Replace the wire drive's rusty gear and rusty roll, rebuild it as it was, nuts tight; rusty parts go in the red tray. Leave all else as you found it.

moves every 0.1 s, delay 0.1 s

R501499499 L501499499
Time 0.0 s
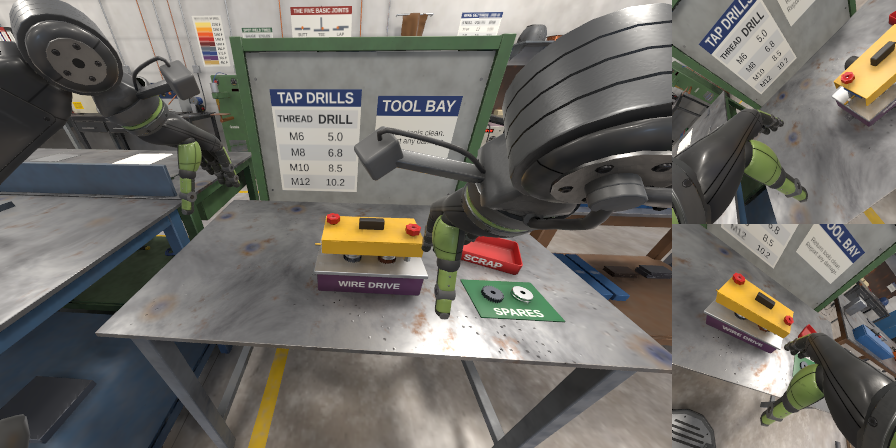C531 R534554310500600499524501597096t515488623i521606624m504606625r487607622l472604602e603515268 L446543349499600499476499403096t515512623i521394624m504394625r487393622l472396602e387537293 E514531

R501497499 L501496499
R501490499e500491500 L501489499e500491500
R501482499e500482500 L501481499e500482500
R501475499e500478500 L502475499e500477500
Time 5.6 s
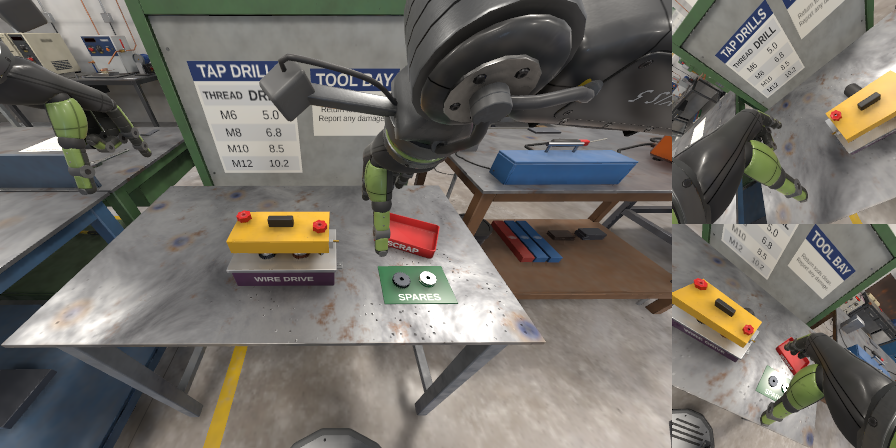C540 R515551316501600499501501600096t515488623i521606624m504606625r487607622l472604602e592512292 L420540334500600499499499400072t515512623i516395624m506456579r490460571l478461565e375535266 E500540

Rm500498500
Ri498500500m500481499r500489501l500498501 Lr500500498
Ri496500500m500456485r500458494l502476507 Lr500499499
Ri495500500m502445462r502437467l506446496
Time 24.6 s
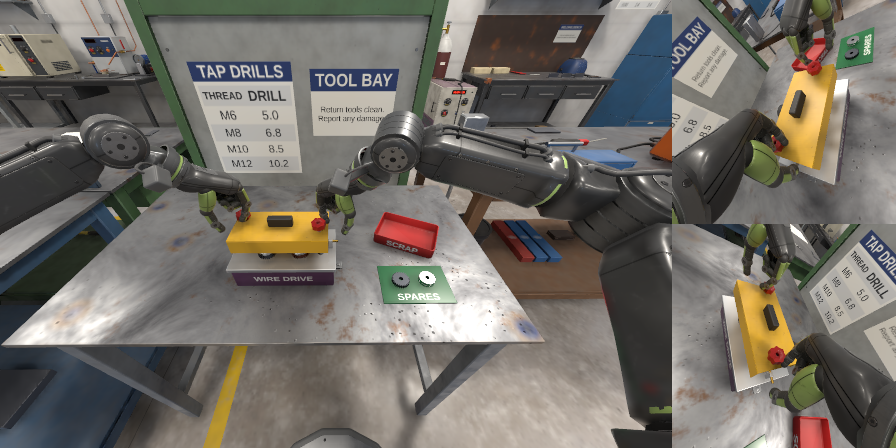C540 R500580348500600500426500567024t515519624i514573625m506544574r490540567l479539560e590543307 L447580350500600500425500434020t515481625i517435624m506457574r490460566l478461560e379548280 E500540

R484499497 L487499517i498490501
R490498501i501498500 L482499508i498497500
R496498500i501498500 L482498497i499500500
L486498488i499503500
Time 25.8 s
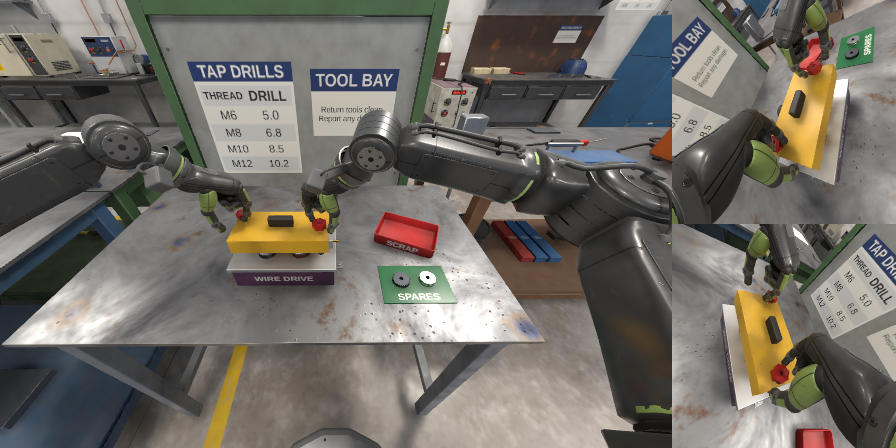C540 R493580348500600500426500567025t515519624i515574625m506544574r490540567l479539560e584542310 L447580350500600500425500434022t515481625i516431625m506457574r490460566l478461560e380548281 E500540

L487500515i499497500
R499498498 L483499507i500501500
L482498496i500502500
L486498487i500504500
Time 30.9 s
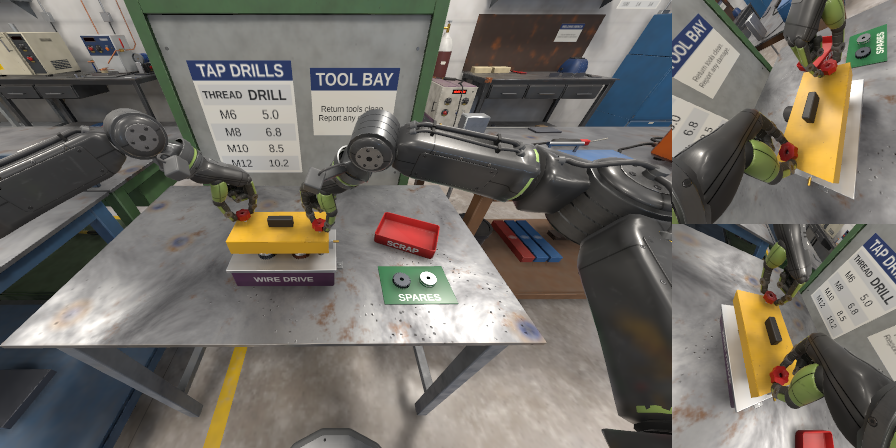C540 R493580347500600500426500567013t515527624i515566625m506544571r490540564l479539557e584541309 L449580356500600500425500433013t515473624i515434626m507456570r490460562l479461556e383548284 E500540

R509484490500502500500m500500497r500500497 L494483488500498500500m500500497r500500497l500500498
R517484482500505500500m500500497r500500497 L486483478500496500500
R525491473501507501500m500500497r500500497l500500498 L480489467500494500500t502483495m500500497r500499497l500499498
R531502468500508500500 L475498460500492500500
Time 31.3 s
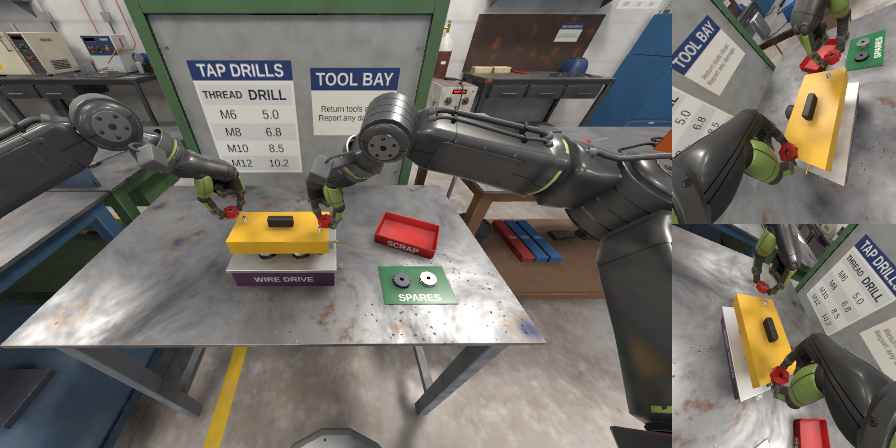C540 R498574342500600500429500571013t515527624i515566626m507544568r490540560l479540555e587538307 L444574350500600500429500430013t515474624i515434626m507456566r490460559l479461554e380546280 E500540

R530517470499508500500m500500497r500501497l500500498 L474511460500492501500
R525529475500507500500 L477523464500493501500t501483495m500499498r499499499l500499498
R519539481500505500500e518515491 L482535473499495500500
R514543485499504500500m500501498r499501499l500501499 L486542480499496500500
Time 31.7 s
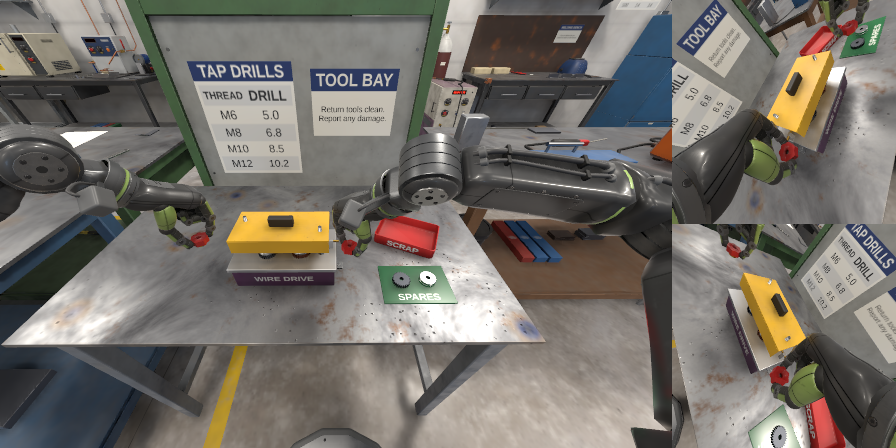C540 R509583331500600501438499578013t515527624i515566626m507544565r490541557l479540552e600541301 L433581334500600501437500422014t515474624i515435626m507456564r490459557l478459552e371551262 E500540

R513544487499504500500 L488545482499496500500r500499499
R513544488500503500500 L489545482500496500500
R510539490500502500500r500501499l500501499 L491542485500497500500
R507534492500502500500 L493538488500498500500
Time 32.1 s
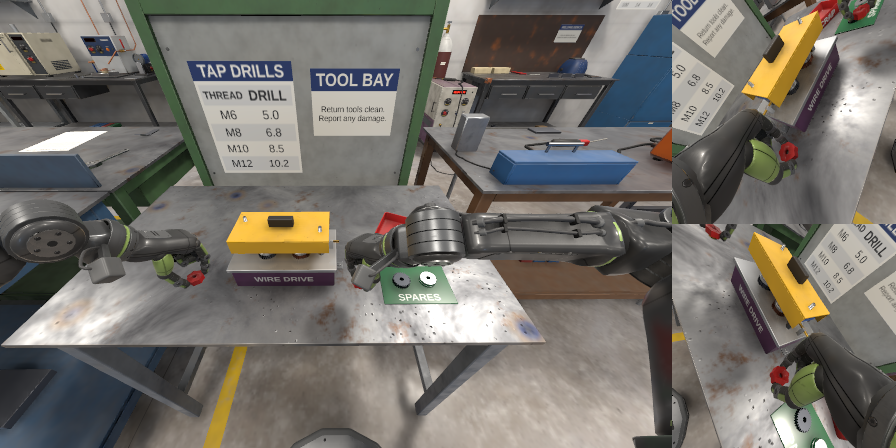C540 R515603325500600500442500581013t515527624i515566626m507545563r490542557l478541552e606550298 L427601326500600500442500419014t515474624i515435626m507455563r490458556l478459551e368556248 E500540

R504527495e501514500 L496531493
R502521498e500509500 L499523497e500502498
R501515500 L500517499
R501512499t501513497i502487496 L500513499t500487497i502514496r500499500
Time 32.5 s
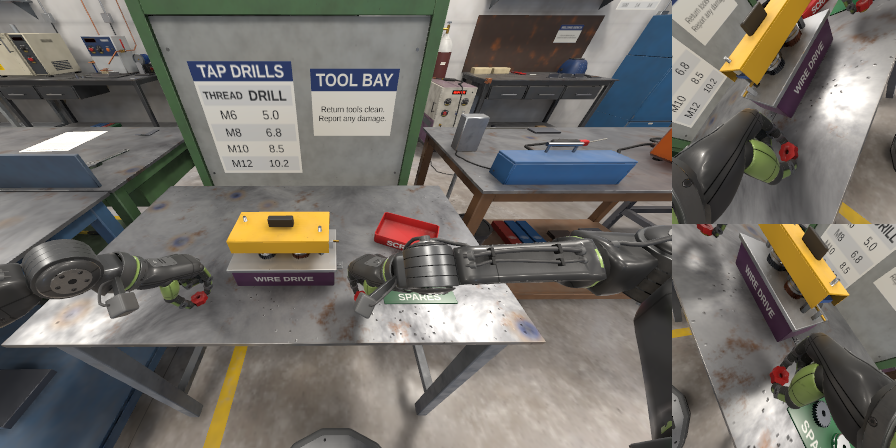C540 R516614324500600500443500582013t515527624i515566626m507545563r490542556l478542551e607557298 L426614324500600500443500418014t515474624i515435626m507455563r490458556l478459551e367557244 E500540

R501507499t500504499i501495499 L501507499t500496499i501505499
Rt500499500i500501500 Lt500501500i500499500r500501500
Rt500497500i500503500 Lt500503500i500497500r500501500
Rt500495500i500505500 Lt500505500i500495500
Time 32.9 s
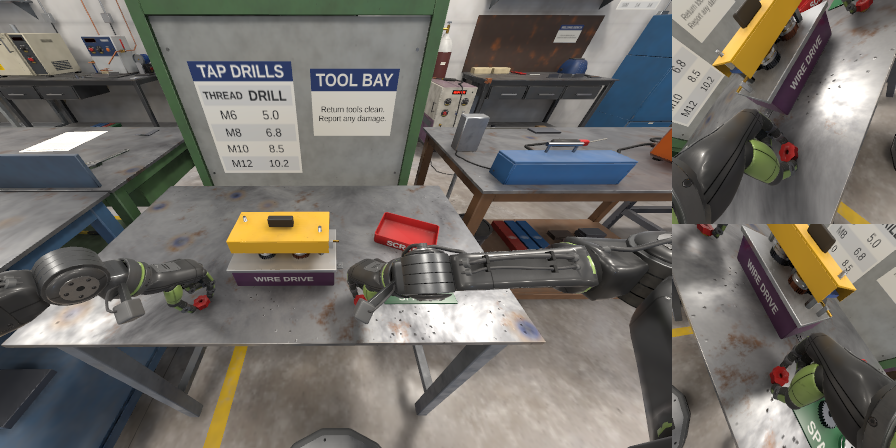C540 R516617324500600500443500582016t515525624i515567626m507545563r490542556l478542551e607560298 L426617323500600500443500418016t515475624i515433626m507455563r490458556l478459551e367557244 E500540

Rt500489500i500512500m500499505r500500503l501498502 Lt500511500i500488500m500501505r500500503l500500503
Rt500492500i500510500m500498507r500499504l500499503 Lt500508500i500490500m500500506r500501504l500501503
Ri500506500m500498508r500500505l501498506 Lt500504500i500494500m500500506r500501507l501502506
Rt500499500m500500506r500500504l500500504 Lm499500506l500501504
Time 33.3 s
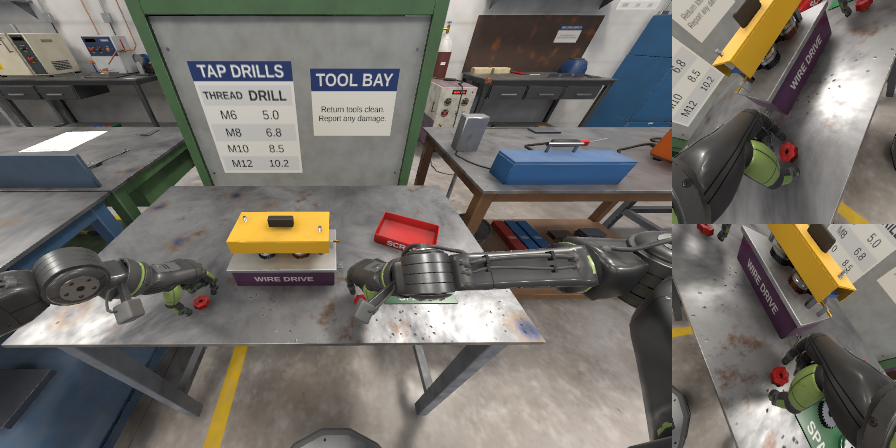C540 R516617324500600500443500582029t515516624i515578626m507543568r490542559l478540553e607560298 L426617323500600500443500418031t515484624i515422626m507456568r490459560l478459553e367557244 E500540

Ri500499500m500501504r500500504l500500502 Lm499501505r500501504l500500503
R501498499l500500502 Lr500500502l500500502
R501492499r500500502 L501492499m500500502r500500502
R501486499r500500502 L501485499
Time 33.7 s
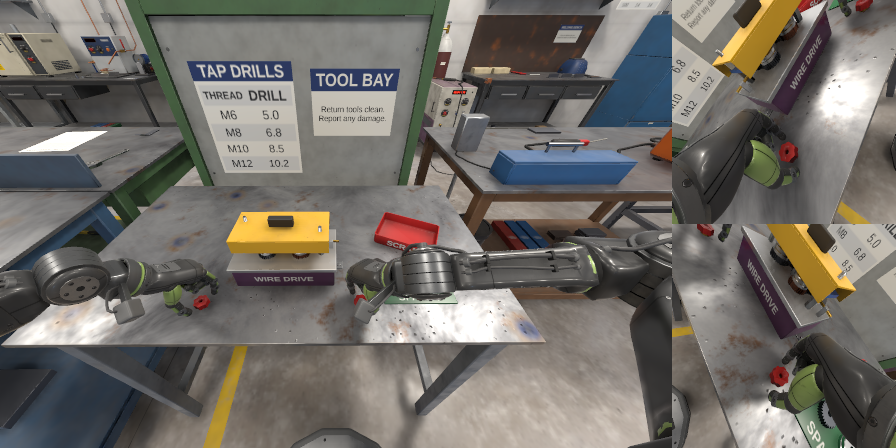C540 R516616324500600500443500582030t515515624i515578626m507544573r490542564l478540557e607560298 L426617323500600500443500418030t515484624i515422626m506457573r490460565l478460558e367557244 E500540

R501479499m500500501r500499501l500500501 L501478499l500500501
R501474499r500499501 L501474499
R501477499r500499501l501500501 L501477499
R501484499 L501484499l501500501
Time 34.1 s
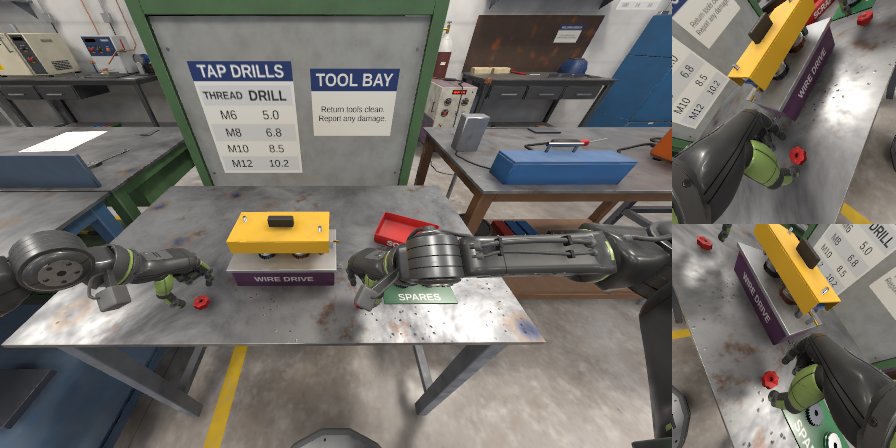C540 R516607324500600500443500582030t515516624i515578626m507544574r490541565l478540559e607555297 L426608324500600500443500418030t515484624i515422626m506456574r490460566l478461559e367557243 E500540

R501492499 L501491499
Rl500499501
hold
hold
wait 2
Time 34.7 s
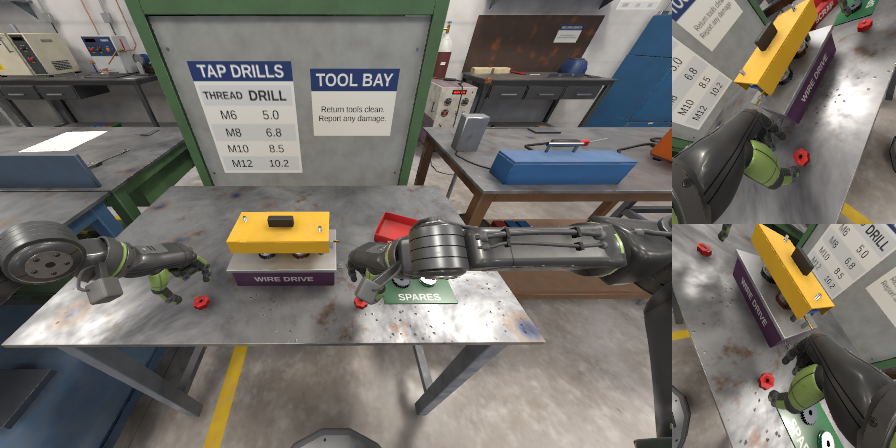C540 R516604324500600500443500582030t515516624i515578626m507544574r490540566l478539560e607553297 L426605323500600500443500418030t515484624i515422626m506456574r490460566l479461560e367556243 E500540

Lt500503500i501496500m500500504r500500501
Lt500511501i501487501m499496521r500502512l500501504
Lt500521500i504482500m498475542r498492538l501500525
Lt500524499i504479498m498452544r496455554l497477546
Lt500518497i502485497m499443528r496439542l492443540
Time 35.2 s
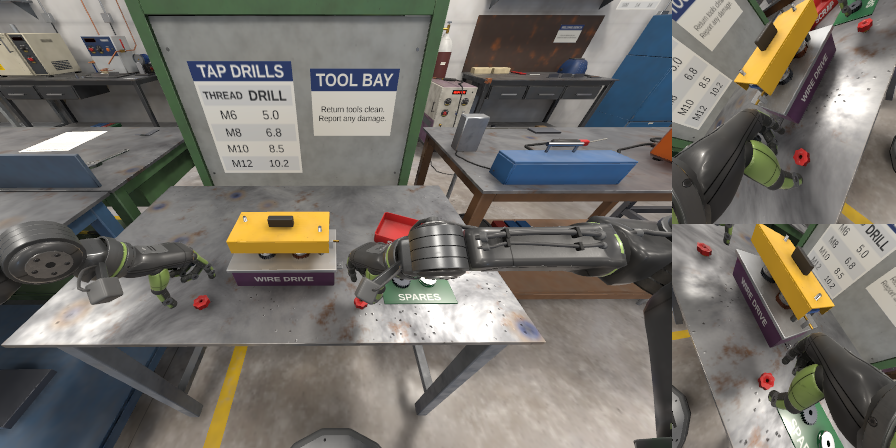C540 R516604324500600500443500582030t515516624i515578626m507544574r490540566l478539560e607553297 L426605323500600500443500418058t515499625i517406626m505445608r490459593l480463576e367556243 E500540

Lt500509498i503491498m500465509r498448517l491441519
Lm500480500r501473501l495458496
Lr501487498l501486495
Lm500495500l501492496
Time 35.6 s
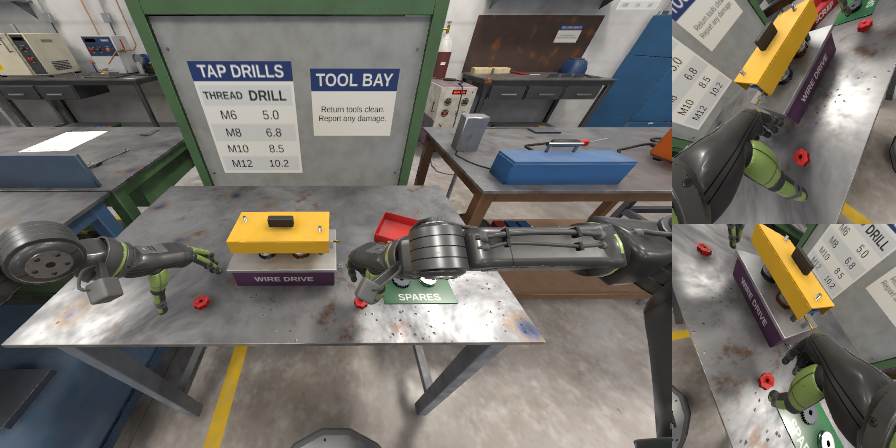C540 R516604324500600500443500582030t515516624i515578626m507544574r490540566l478539560e607553297 L426605323500600500443500418096t515512623i521394624m504397625r487398623l471401605e367556243 E500540

Ri500501500
Rt500496501i501506501m499500507
Rt500487501i504516501m498504525
Rt500478500i505522500m498528545
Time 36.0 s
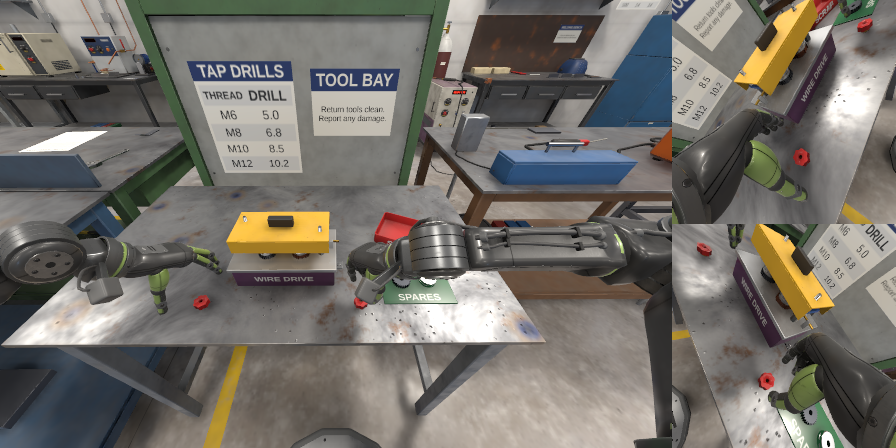C540 R516604324500600500443500582034t515513625i515582626m506543579r490540566l478539560e607553297 L426605323500600500443500418096t515512623i521394624m504393625r487393622l472396602e367556243 E500540

Rt500477498i507520498m501552542
Ri503511498m503552526
Ri503505499m500538506
Rm500518499
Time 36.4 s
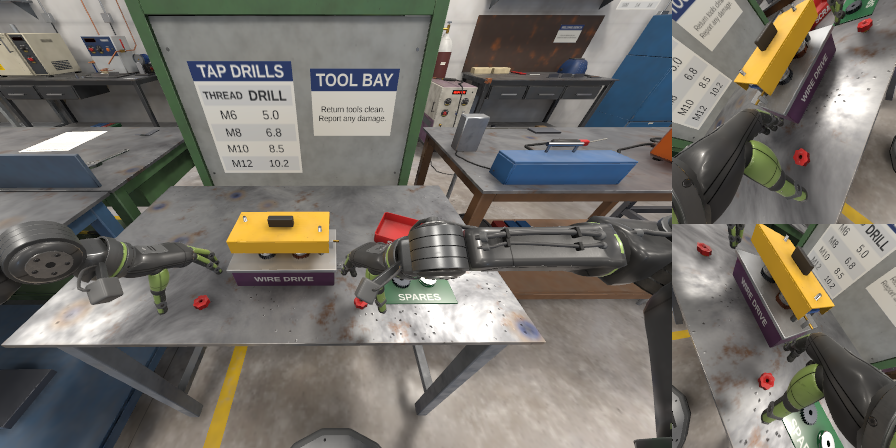C540 R516604324500600500443500582095t515489623i522605625m507594627r490540566l478539560e607553297 L426605323500600500443500418096t515512623i521394624m504394625r487393622l472396602e367556243 E500540

hold
hold
Rt501502500i500496501m500499500 L504491501500499500500t500496501i500504501m500505500r500504500l500503502
Rt501507502i500494502m500495501r500500499l501501498 L507482504500498500500t500490501i500510501m500506500r500506500l500504502
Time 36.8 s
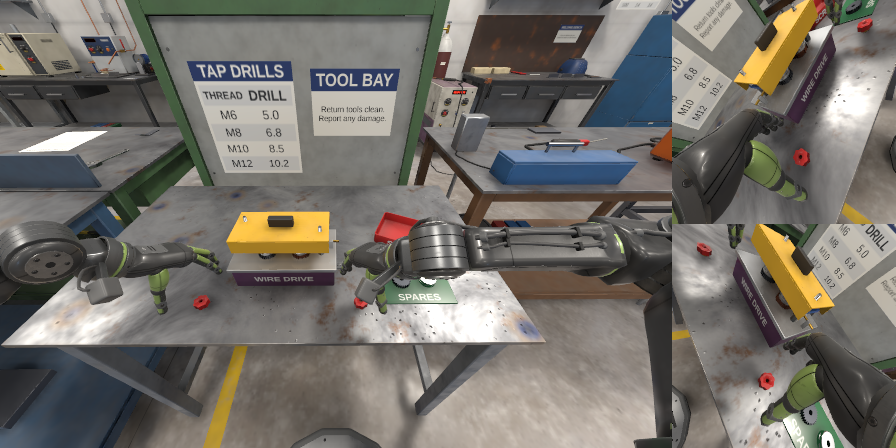C540 R516604324500600500443500582096t515488623i524605624m506606625r490540566l478539560e607553297 L426604323500600499443500418096t515512623i521394624m504394625r487394622l472396602e367556243 E500540

Rt500507501i500493501m500494500r500499500l501500500 L512471506501496501500i500509501m500512500r500511500l501509505
Rt500508501i500495500m500490500r500500501 L515463508500495500500t500488500i500512500m500512500r500511500l501508504
Rt500505500m500496500r500500501l500500501 L518457509500495500500t500487500i500513500m500512500r500511500e505490526
Rt500504500i500492500m500491500 L520455511500494500500t500486500i500513500m500512500r500511500l500508503e506485529
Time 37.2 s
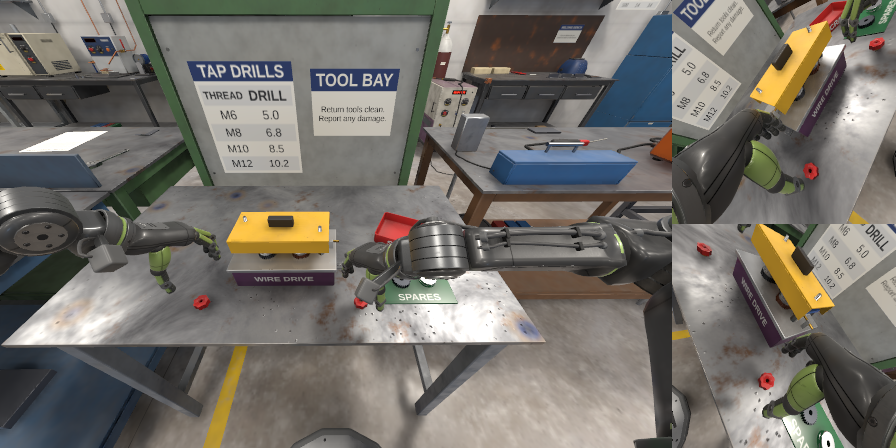C540 R516604324500600500443500582085t515497625i523597626m506598625r490540566l479539560e607553297 L431591327500600500448500415077t515499624i521408625m504407625r487406622l473405607e368555250 E500540

Rt500504500i500496500m500495500 L525459514500492500500t500486500i500513500m500512500r500512500l500511502
Rt500510500i500491500m500490500 L530467517500491500500t500487500i500513500m500512500r500512500l500510501
Rt500504500i501500500m500499500r500500499l500500499 L536478521500489500500t500489500i500511500m500512500r500512500l500512500
Rt500509500i500497500m500497500r500500497l500500498 L540489525500487500500t500498500i500501500m500501500r500507500
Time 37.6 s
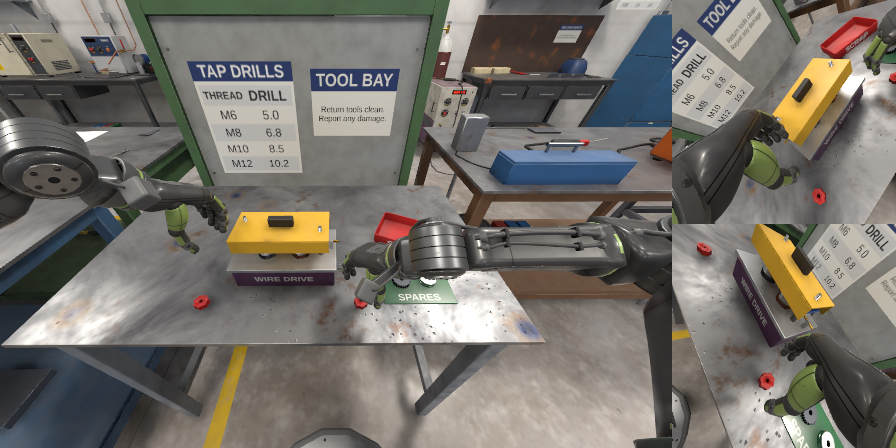C540 R516604324500600500443500582070t515504625i523589626m506589625r490540566l479539560e607553297 L442575334500600500459500409044t515482624i521425625m504422625r487421622l473417609e372548265 E500540

Rt500504500i500496500m500495500r500500499l501500500 L542495526500486500500t501493499i500503499m500501499r500506500l500508500
Rt500509500i500490500m500489500r500500501l500500501 L542497525500486500500t500498500i500502500m500503500
Rt500509500i500489500m500489500 L540497523501487500500t500502500i500500501m500501500e535484539
Rt500508500i500489500m500491500 L536497521501488500500t500497500i500502500m500502500
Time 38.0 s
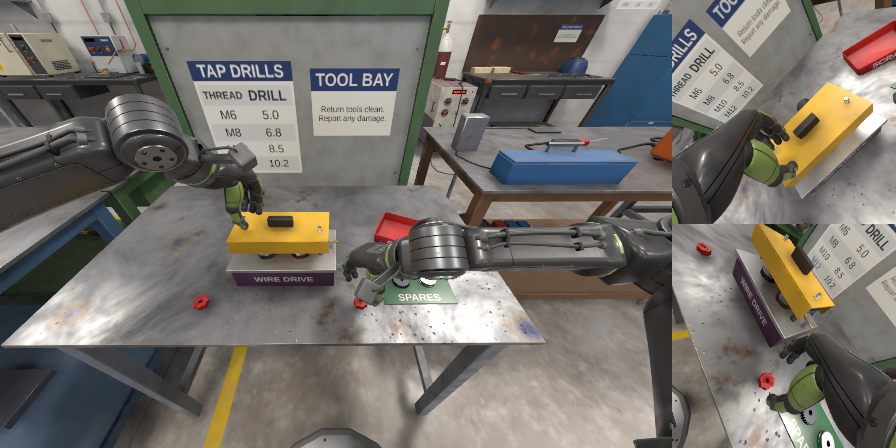C540 R516605323500600500443500582055t515512625i524583626m506582626r490540566l479539559e607553297 L460574345500600499479499402035t515477624i521429625m504426625r487428622l473426609e385542286 E500540

Rt500508500i500495500 L527497516501491500500t500500501i500501500m500502500
Rt500503500i500494500m500495500 L517498510500494500500t500494500i500503500m500502500
Rt500503500 L508499504t500489498i500506499m500504500
Rt500502499i500497499 Lt500501500i500499500m500501500
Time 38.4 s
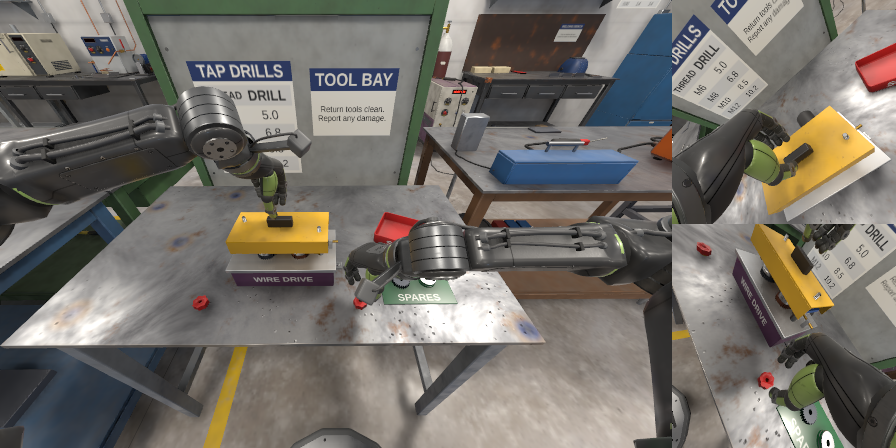C540 R516605323500600500443500582039t515520625i524574626m506574625r490540566l478539560e607553297 L470573352499600499491499400031t515475624i521430625m504428625r487429622l473426609e398537297 E500540

Rt500509498i500495499m500495499r500500498l501500498 L499499499i500498500
Rt500501500i500500499m500499500r499500500l501500500
Ri500501500r500500501
Rr500500501l500500501
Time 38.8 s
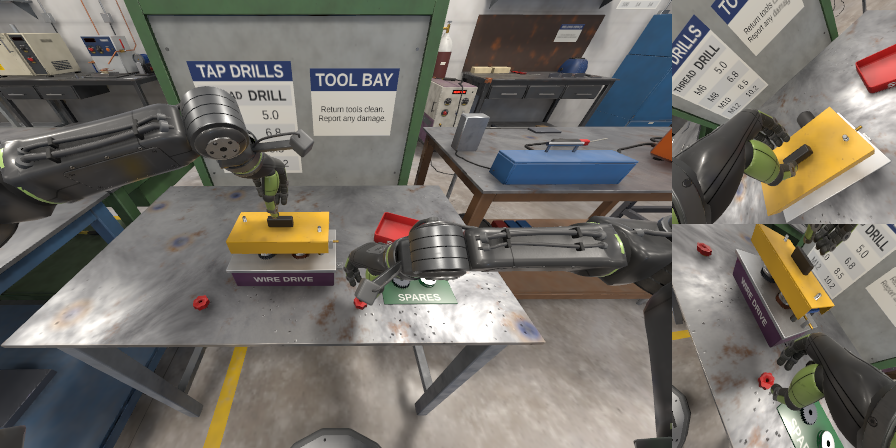C540 R516604323500600500443500582031t515524624i524570625m506570625r490540566l479539559e607553297 L471573352500600500491500400032t515476624i521429625m504429625r487429622l473426609e399537298 E500540

R500499500m500501500
R499499500 L499499499
hold
hold
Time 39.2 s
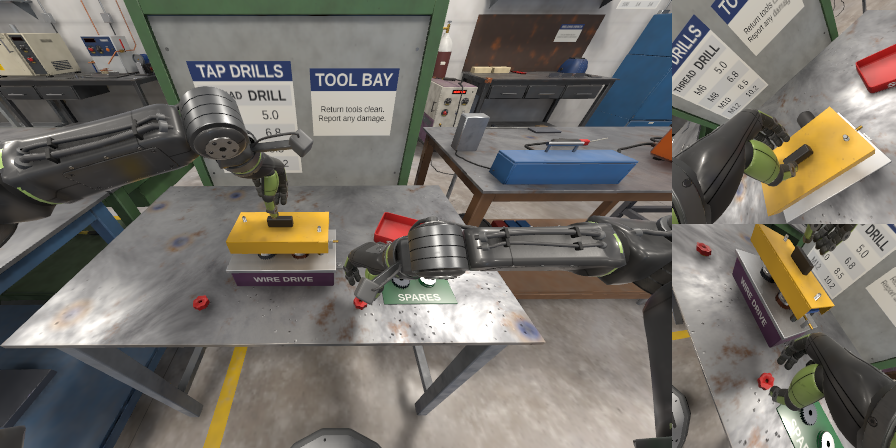C540 R515604324500600500443500582035t515522624i524572625m506572625r490540566l479539560e607553297 L470573352500600500491500400033t515477624i521429625m504429625r487429622l473426609e398537298 E500540

hold
L500508499
L500516499t500495500i500504500m500505500r500506500l500505500
L500518499
L501516499t500495500i500504500r500506500l500505500
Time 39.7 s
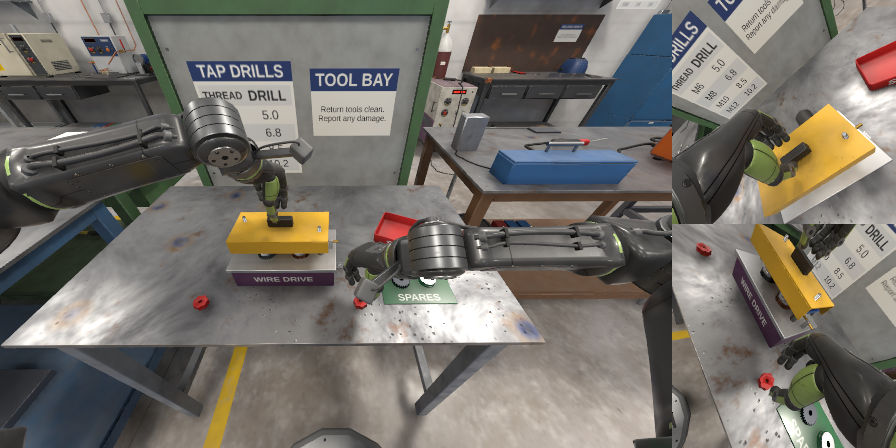C540 R515604324500600500443500582035t515522624i524572625m506572625r490540566l479539560e607553297 L470577352500600500491500400031t515476624i521430625m504430625r487430622l473427609e398539298 E500540

L501509499t500496500i500504500m500505500r500506500l500505500
L500503499t500496500i500504500r500506500l500505500
Lt500496500i500504500m500505500r500506500l500505500
Lt499496500i500504500m500505500r500506500l500505500
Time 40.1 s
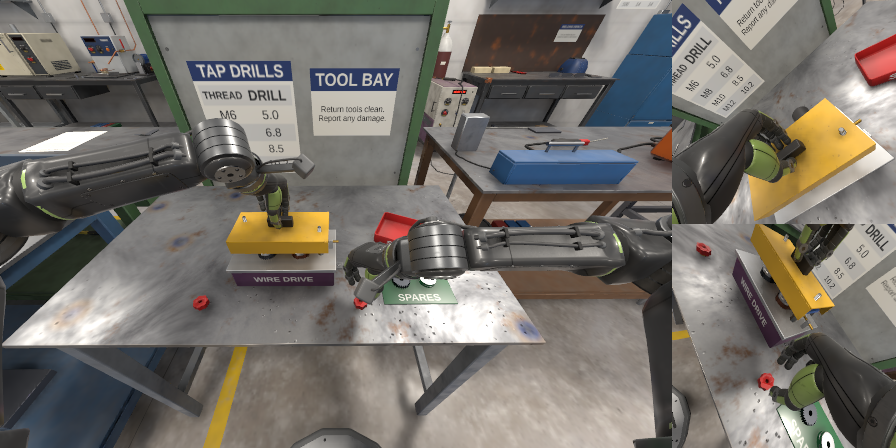C540 R515604324500600500443500582035t515522624i524572625m506572625r490540566l479539560e607553297 L470581352500600500491500400019t516470624i521436625m504436625r487438622l472434609e397541298 E500540

Lt499501500i500504500m500505500r500506500l500505500
Li500505500m500505500r500506500l500505500
Li500505500m500505500r500501499l500505500
Li500505500m500503500l500505500
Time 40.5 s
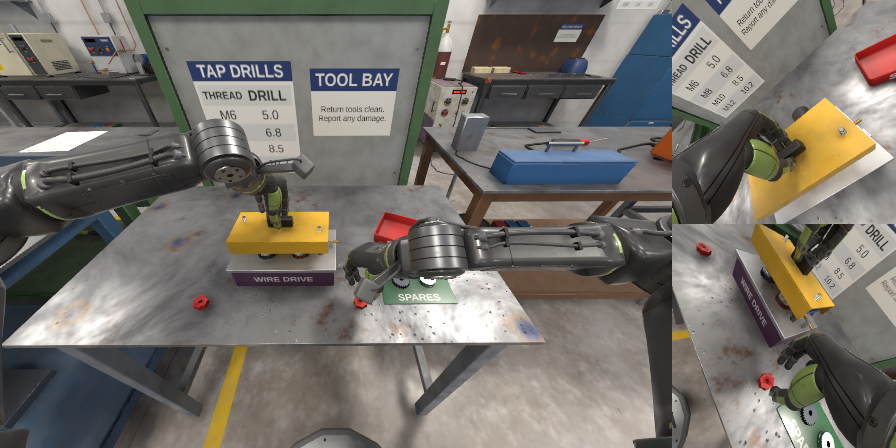C540 R515604324500600500443500582035t515522624i524572625m506572625r490540566l479539560e607553297 L470581352500600500491500400015t515470625i521440625m504442625r487444623l472441609e397541298 E500540

Lt500494498i500501499m500501499r501502499
Lt501485496i500505498m500502498r501502499
L500499498t502478493i499509496m500505497
Lt502477493i499511496m500506497r500503499
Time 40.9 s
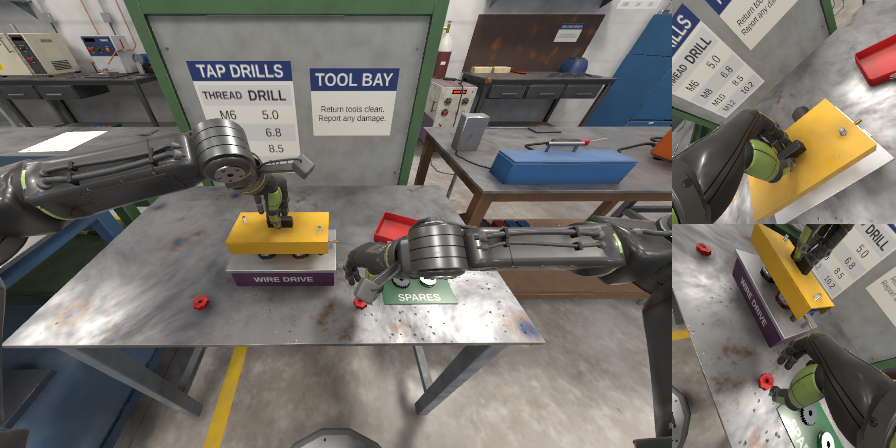C540 R515604323500600500443500582035t515522624i524572625m506572625r490540566l479539560e607553297 L470582352500600500491500400012t515469624i521442625m504443625r488444622l472446609e397541298 E500540

L500498499m500507497r500503499
L500493499t502479493i499512496
L500488499r501504498
L501481499m501507497
L500476498e502487498
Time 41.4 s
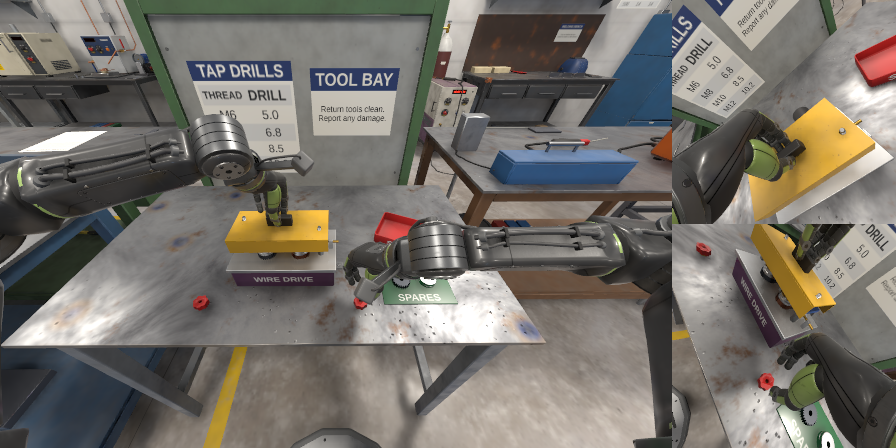C540 R515605323500600500443500582035t515522624i524572625m506572625r490540566l479539560e607553297 L470580352500600500491499400011t515468624i520442626m503443625r487444622l472446609e397540298 E500540

L495471499
L488472502t501479492i500513495r500501500
L472481508
L458491513
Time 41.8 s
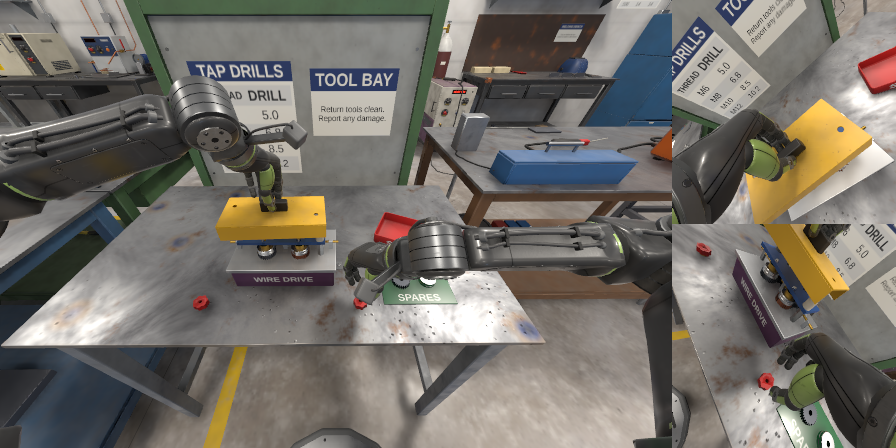C540 R515604323500600500443500582035t515522624i524572625m506572625r490540566l479539560e607553297 L468569353499600500491500400011t516468624i520441626m504444625r488446621l472446609e397536296 E500540

L450496515501500499500
L449498514t500479493r500502499e479508480
L450498513e482507481
L451497514e486507485
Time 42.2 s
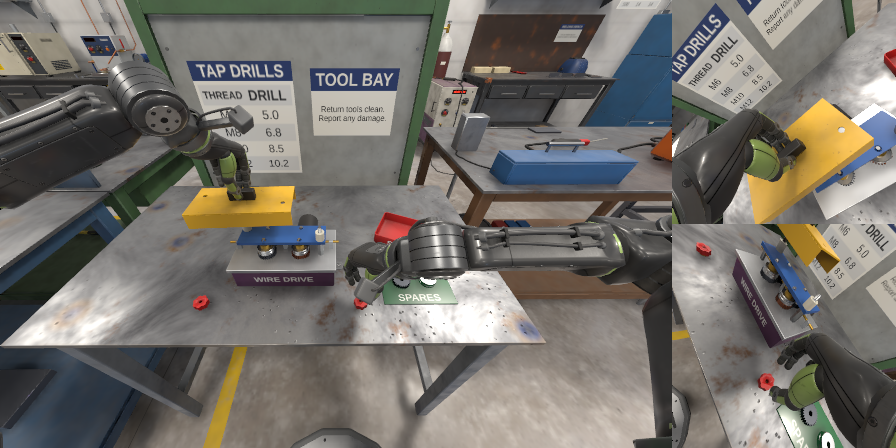C540 R516605323500600500443500582035t515522624i524572625m506572625r490540566l479539560e607553297 L448567359500600500491500400011t516468624i521442626m504443625r488445621l472446609e388539288 E500540

L452498515e489507488
L452499515e491505489
L453505514
L456512512
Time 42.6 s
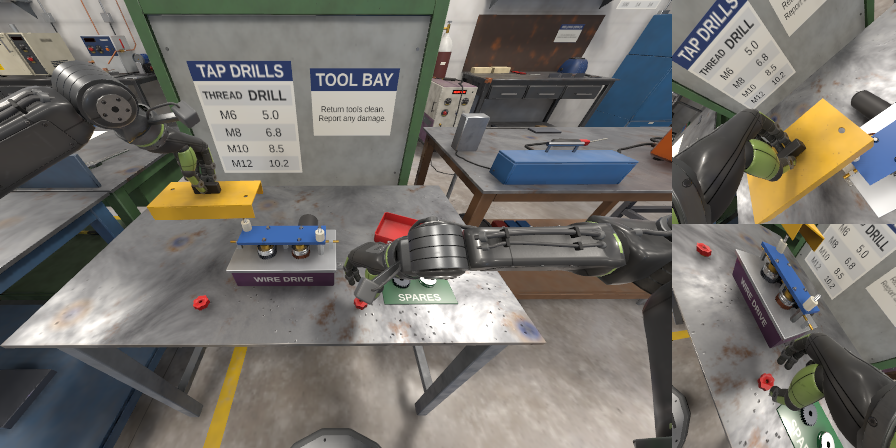C540 R515604323500600500443500582035t515522624i524572625m506572625r490540566l479539560e607553297 L426568367500600500491500400011t516468624i521442626m504443625r488445621l472446609e382542282 E500540

L463525510
L471536509
L476542508t499479493
L478543507
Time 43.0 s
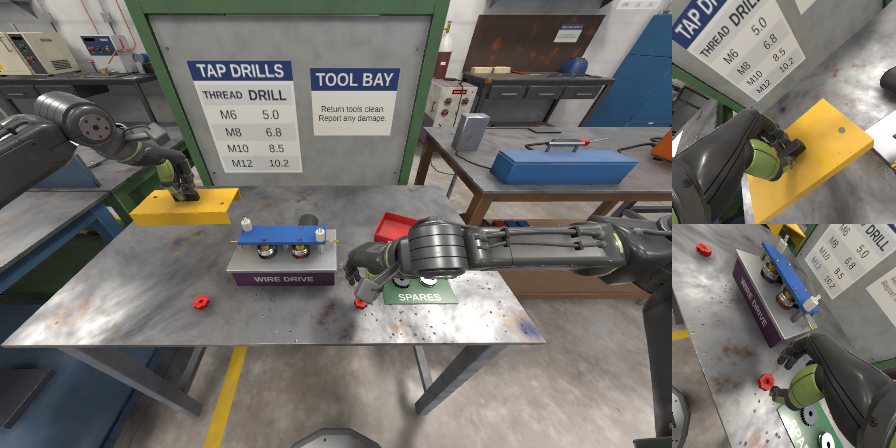C540 R516604323500600500443500582035t515522624i524572625m506572625r490540566l479539560e607553297 L409579372500600500491500400011t516468624i521442626m504443625r488445621l472446609e379548279 E500540

L481541505
L486536504e499510499
L493528502e500506501
L497521500
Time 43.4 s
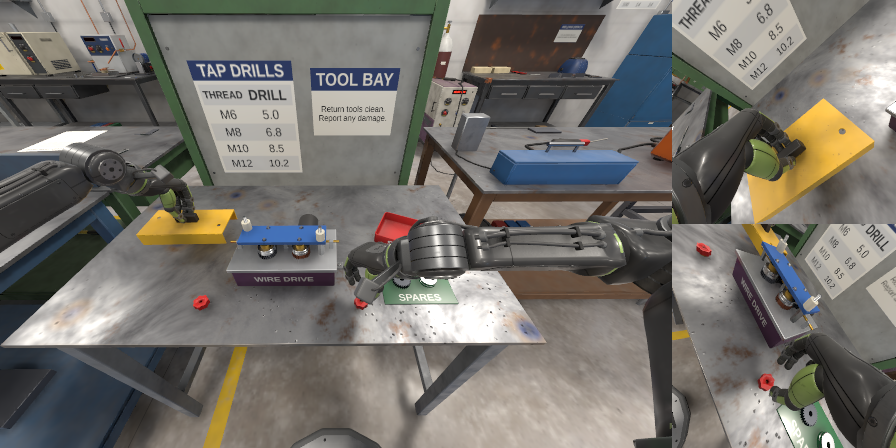C540 R516604323500600500443500582035t515522624i524572625m506572625r490540566l479539560e607553297 L400598375500600500491500400011t515468625i521442626m504443625r488445621l472446609e378554277 E500540

L500516499
L501512499t499484495i499509497m500505498
L501506499t500495499i500503499m500502500r500501500
L501500499t500501500i500499500m500499500r500499500l500499500
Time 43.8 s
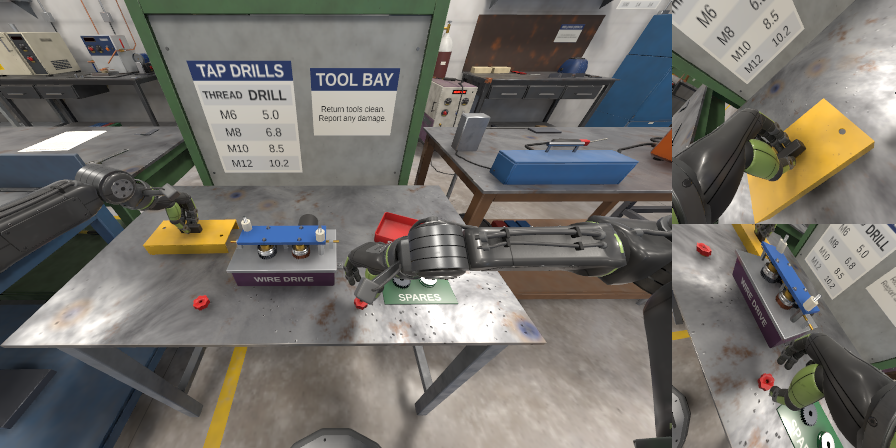C540 R516604323500600500443500582035t515522624i524572625m506572625r490540566l479539560e607553297 L399607375500600500491500400011t515468625i521442626m504443625r488445621l472446609e378557277 E500540

Lt500503500i500497500m500497500r500497500l500496500
Lt500505500i500495500m500495500r500494500l500494500
Lt500511499i500487499m500486499r500490500l501487500
Lt500507500i500490500m500488500r500489500l500486500
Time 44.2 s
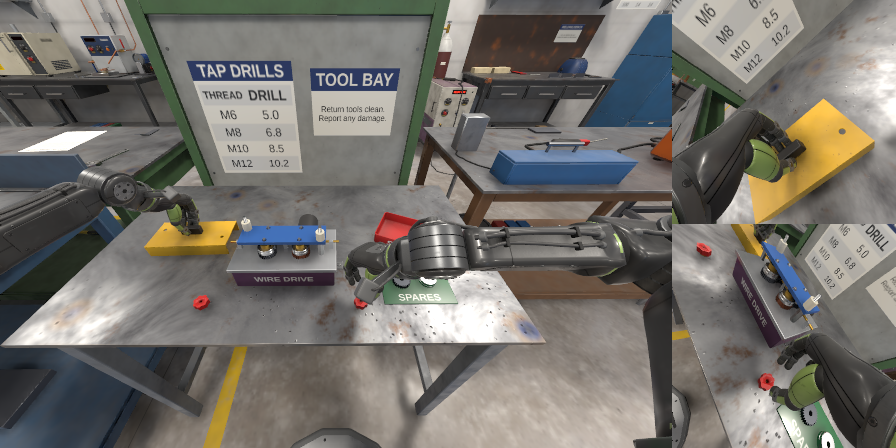C540 R516604324500600500443500582035t515522624i524572625m506572625r490540566l479539560e607553297 L399608375500600500491500400017t515472625i521439626m504440626r487442621l472442609e378557277 E500540

Lt500503500m500492500r500490500l500488500
Lt500499500m500498500
hold
L501498499
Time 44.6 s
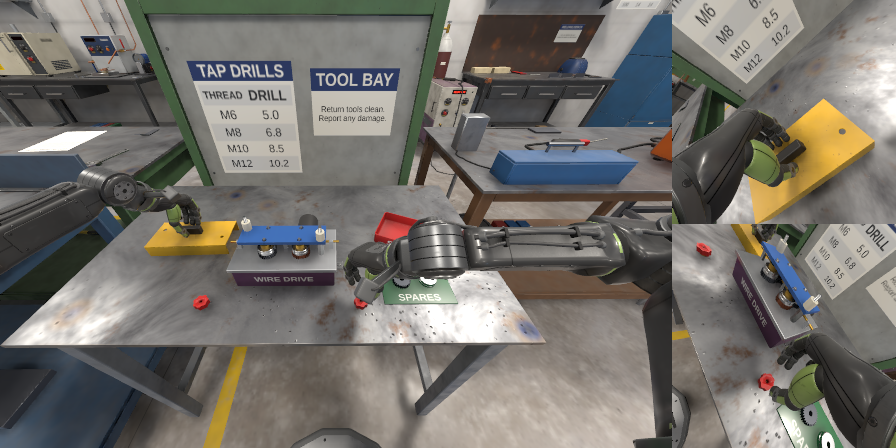C540 R516604324500600500443500582035t515522624i524572625m506572625r490540566l479539560e607553297 L399608375500600500491500400035t515478625i521429626m504429626r487430621l472428609e378557277 E500540

L501494499
L501488499
L501481499
L501478498
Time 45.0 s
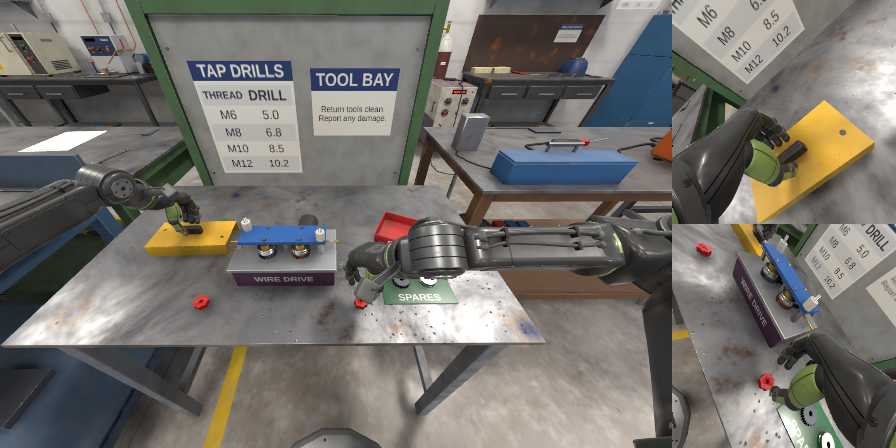C540 R516604324500600500443500582035t515522624i524572625m506572625r490540566l479539560e607553297 L399606375500600500491500400034t515478624i521429626m504429625r487429621l472427609e378557277 E500540

L501482498
L501486499
hold
L501497499
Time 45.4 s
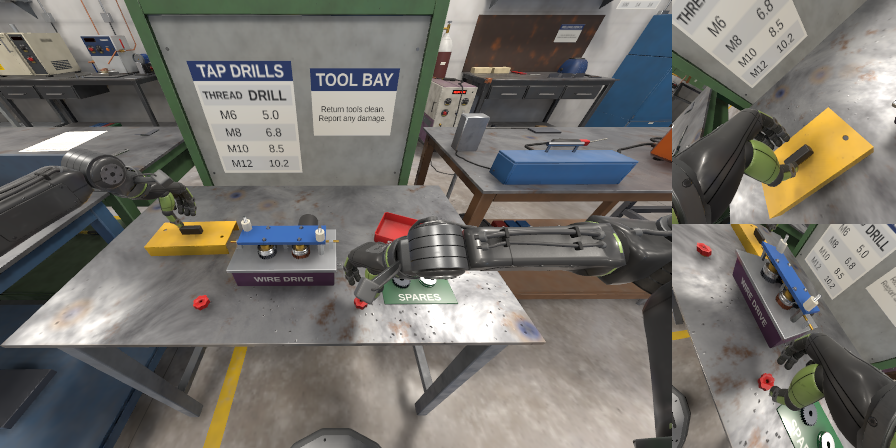C540 R516604324500600500443500582035t515522624i524572625m506572625r490540566l479539560e607553297 L399598375500600500491500400034t515478624i521429626m504429625r487429621l472427609e378555278 E500540

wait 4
L502498499
hold
hold
hold
Lt500501500i500499500
Lt500508501i501490501m500494501r500505498l501501500
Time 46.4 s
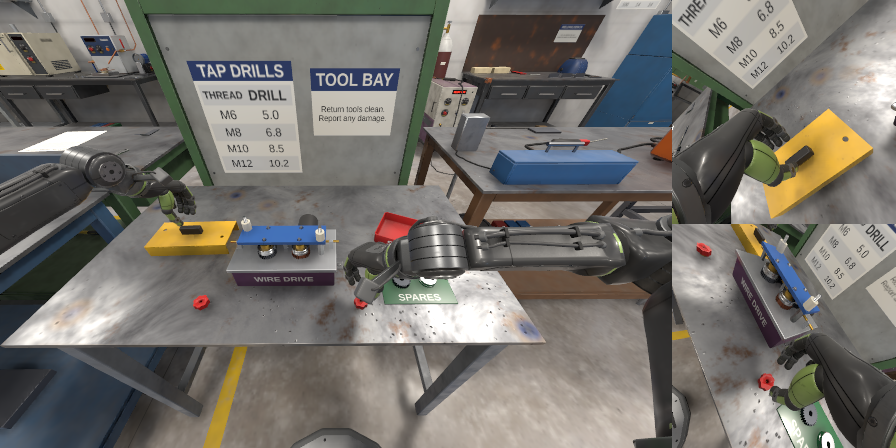C540 R516604324500600500443500582035t515522624i524572625m506572625r490540566l479539560e607553297 L399598375500600500491500400034t515478624i521429626m504429625r487429621l472427609e378555278 E500540

Lt499520502i501480502m501483502r501519486l503514496
Lt500529499i502471499m502472501r502530467l506531480
Lt500526497i502476497m502472499r502525454l506532462
Lm502481498r501511462l501518460
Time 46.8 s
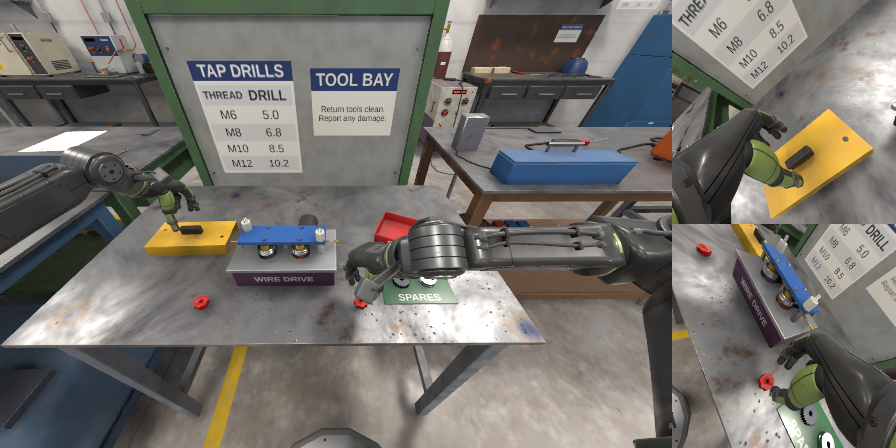C540 R516604324500600500443500582035t515522624i524572625m506572625r490540566l479539560e607553297 L399598375500600500491500400081t515501626i523404627m505407627r489455598l478451597e378555278 E500540

Lr500501478l502504472
Lr501499492l501500490
Li500499500l501500498
Lt500498501i500502501m500503500r500500499l501500498
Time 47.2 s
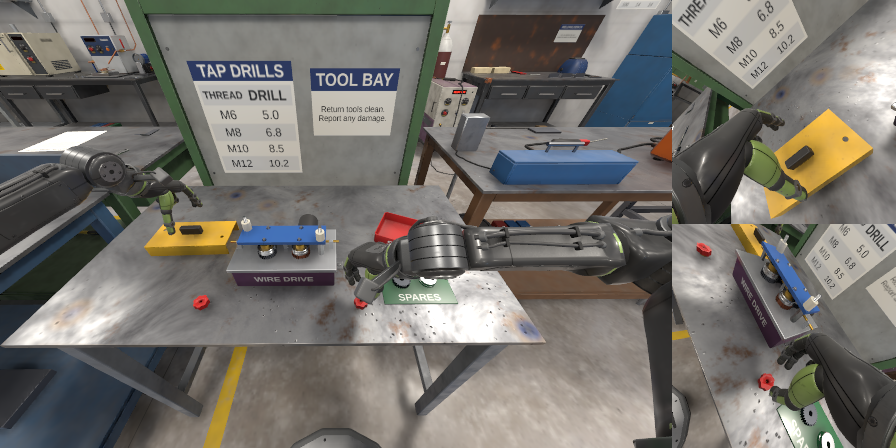C540 R516604324500600500443500582035t515522624i524572625m506572625r490540566l479539560e607553297 L399598375500600500491500400096t515512623i524395624m507394625r490460567l478462563e378555278 E500540

R500495501 L506496497500501500500r500500499
R498489502 L512492495500503500500t500495501i500502501m500502500l500499497
R495481505e493486504 L521486491501506501500t500493501i500505501m500505500
R492473508 L530481488501509501500t500491500i500507500m500507500
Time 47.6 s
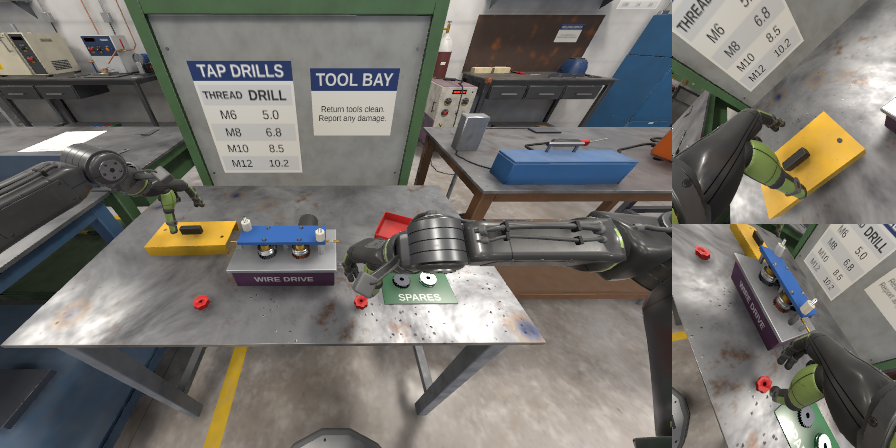C540 R515601324500600500443500582035t515522624i524572625m506572625r490540566l479539560e607552297 L403596374500600500488500401096t515508624i523397625m507397625r490460566l479461560e378554277 E500540

R490467510 L536478486500511500500t500488500i500509500m500512500
R489463511 L540477485499512500500t500489500m500512500e503491504
R487463513 L541477484500512500500t500488500i500508499m500512500e503490504
R484465516 L541476484500512500500t500487500i500510500m500512500e504490505
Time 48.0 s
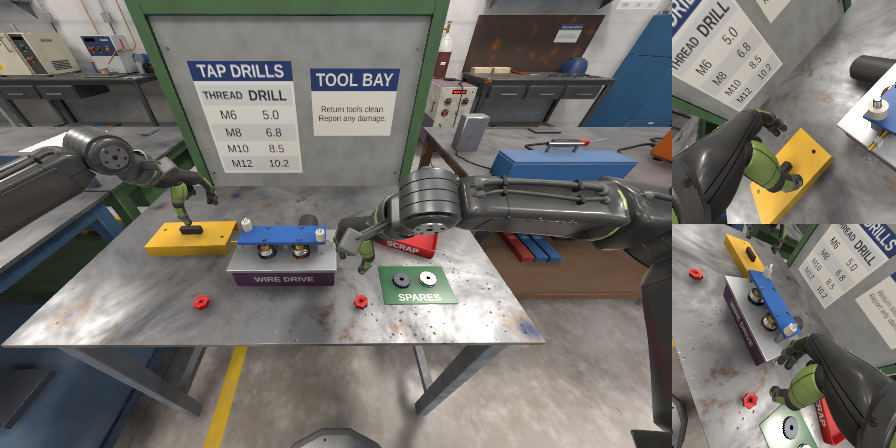C540 R510587330500600500443500582035t515522624i524572625m506572625r490540566l479539560e602544300 L418587368500600500471500404071t515495624i523408626m506410625r490460566l479461560e378552277 E500540

R480473521 L541478484500512500500t500488500i500510500m500512500
R476483525 L543482484500513500500t500490500i500511500m500512500
R475491526 L542487484499512500500t500498500i500511500m500505500
R477496524 L539492485499511500500t500498500i500505500m500505500
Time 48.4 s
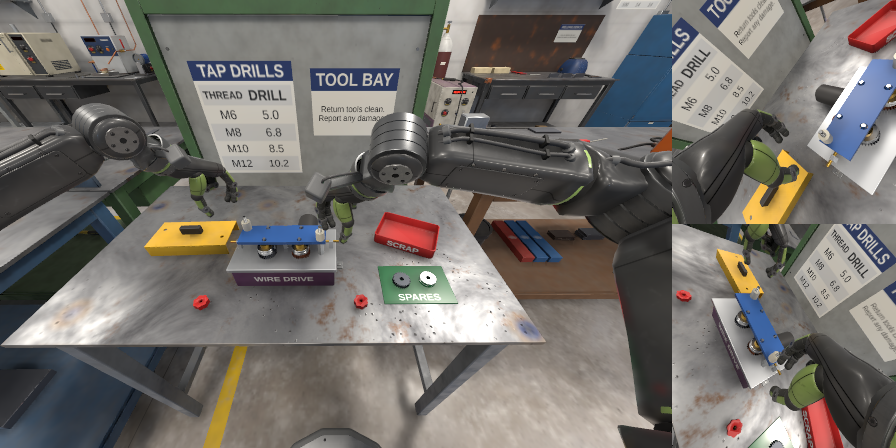C540 R500577340500600500443500582035t515522624i524572625m506572625r490540566l479539560e591538305 L437578361500600501454501411043t515481624i523421626m506425625r490460566l479461560e380548280 E500540

R483499518 L532495487500510500500t500498500i500505500
R489499511501500500500 L523498491500507500500t500496499i500502499m500503499
R495499505 L513499494t500499500i500502500m500501500
R499499501 L505499497500501499500t500496499i500503499m500503499
